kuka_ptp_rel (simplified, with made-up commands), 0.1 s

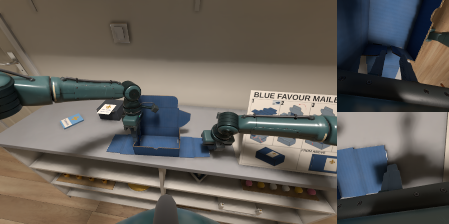R joints 85 49 -105 113 63 -69 72, 459 -198 15, 28 -1 -96, -2 -100 0, 0. L joints 100 27 -114 86 106 -77 -41, 483 131 69, -12 2 -99, -99 9 12, 32. Torso joints 329. Base. Camera 113 -2 489, 79 -1 -62, -1 -100 0

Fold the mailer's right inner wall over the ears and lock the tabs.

R: PTP_REL {A1 -0.88, A2 1.90, A3 0.76, A4 1.17, A5 -1.10, A6 2.45, A7 4.29}
R: GRIP(0.2)
L: PTP_REL {A1 0.08, A2 0.01, A3 0.03, A4 0.02, A5 0.05, A6 -0.08, A7 0.00}
L: GRIP(33.1)
